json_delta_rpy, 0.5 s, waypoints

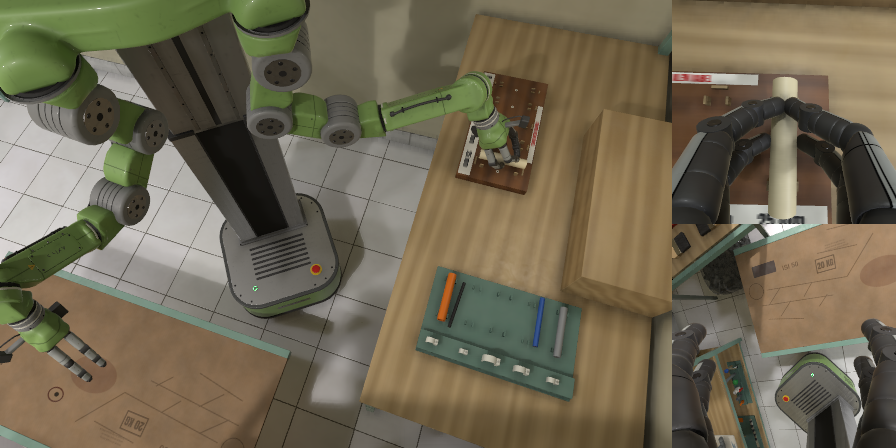R 420 -421 137, 30 -2 -95, -72 -66 -21, 126, tips 18 -74 147, 18 74 147, -18 74 147, -18 -74 147. L 241 709 75, 34 46 -82, 81 -58 0, 0, tips 18 6 146, 18 -7 146, -18 -18 147, -18 19 147. Base. Camera 740 152 1094, -41 6 -91, 29 95 -7

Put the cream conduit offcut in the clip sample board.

{"right": {"position": {"x": 0.2, "y": 0.2, "z": 0.0}}, "left": {"position": {"x": 0.0, "y": 0.2, "z": -23.5}, "rotation": {"roll": 0.1, "pitch": 0.0, "yaw": 0.0}, "thumb": {"thumb_x": 0.0, "thumb_y": -2.8, "thumb_z": -1.2}, "index": {"index_x": 0.0, "index_y": 3.7, "index_z": -1.6}, "middle": {"middle_x": 0.0, "middle_y": 5.6, "middle_z": -1.7}, "ring": {"ring_x": 0.0, "ring_y": -5.7, "ring_z": -1.4}}, "base": {"forward": -0.1, "left": 0.0, "turn_left": 0.0}}
